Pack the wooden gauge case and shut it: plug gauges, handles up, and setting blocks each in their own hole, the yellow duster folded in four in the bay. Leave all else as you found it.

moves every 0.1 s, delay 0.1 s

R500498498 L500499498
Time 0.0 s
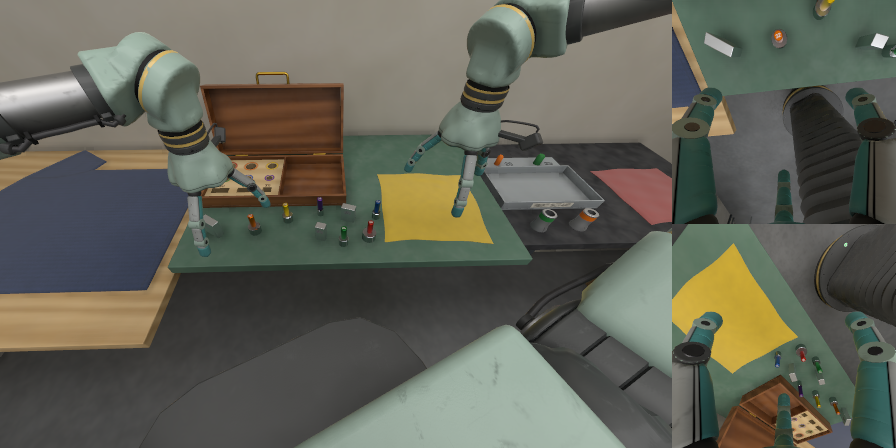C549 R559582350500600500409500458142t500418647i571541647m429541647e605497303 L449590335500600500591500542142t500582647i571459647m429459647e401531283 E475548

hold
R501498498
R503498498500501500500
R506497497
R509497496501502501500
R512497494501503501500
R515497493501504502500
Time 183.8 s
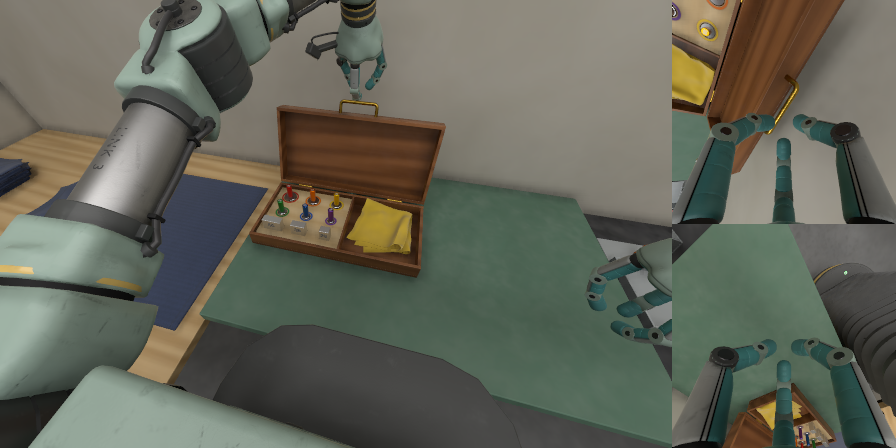C548 R602589285499600501403499475021t500482646i516509646m484509647e646540231 L517559406510591540427480566025t500520647i518489646m482489646e464524334 E515548

hold
hold
hold
hold
hold
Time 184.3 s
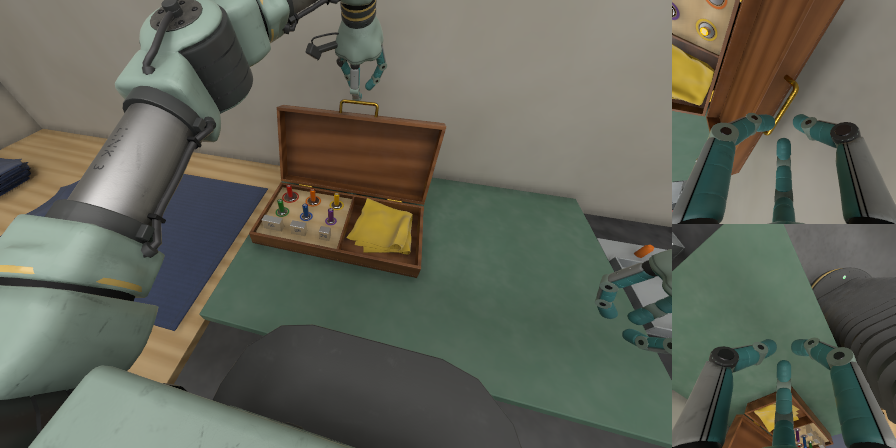C549 R603588284500600500403500474021t500482646i516509646m484509647e646540229 L517559406510591539427480566025t500520647i518489646m482489646e464524333 E515548

R499498500
R498498501 L497499498
hold
hold
hold
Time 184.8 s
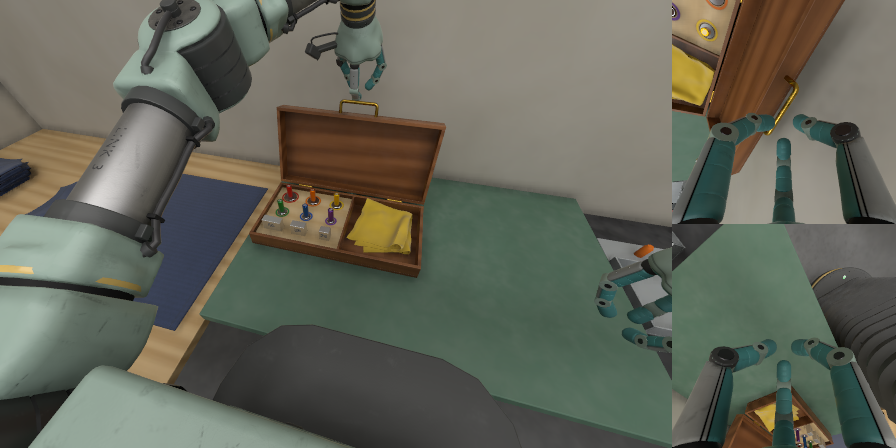C548 R603588284500600500403500474021t500482646i516509646m484509647e646540230 L517559406510591540427480566025t500521647i518489646m482489646e463524333 E515548

hold
L500506501
L501514505
L502522508
L502523509
L501521508
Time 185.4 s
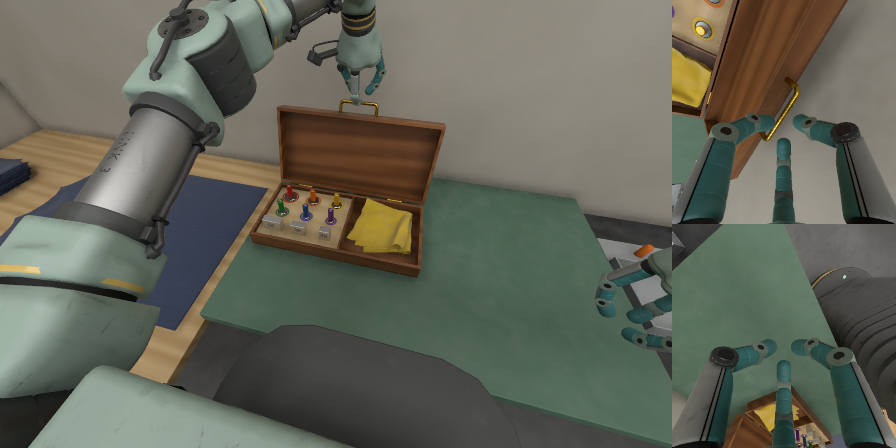C548 R603588284500600500403500474021t500482646i516509646m484509647e646540230 L517563408510591539427480566025t500520647i518489646m482489646e465527334 E515548

L500516506
L500510503
L499504500
hold
hold
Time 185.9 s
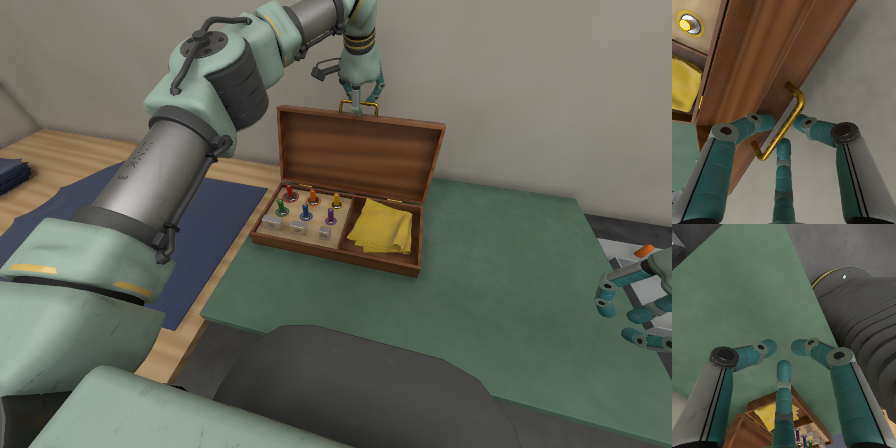C548 R603588284500600500403500474021t500482646i516509646m484509647e646540230 L518570411510591539427480566025t500520647i518489646m482489646e467531335 E515548

Lt500495499i497502500m503502500
Lt500494499i496503500m504502500
Lt500495500m504502500
Lt500496500i496503500m504503500
Lt500496500i496502500m504503500
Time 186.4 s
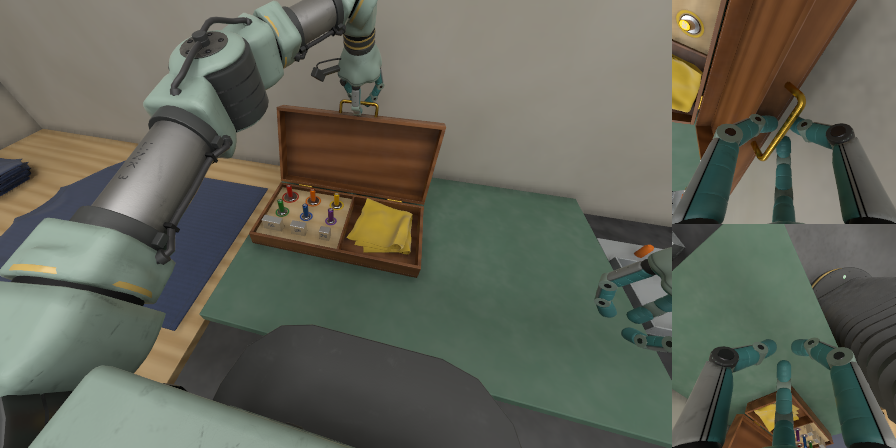C548 R603588284500600500403500474021t500482646i516509646m484509647e646540230 L518570411510591540427480566016t500515646i514492646m486491646e467531335 E515548

Lt500495500i496502500m504503500
Lt500496500i496502500m504502500
Lt500496500i496503500m504502500
Lt500495500i496503500m504502500
Li495503500m504503500
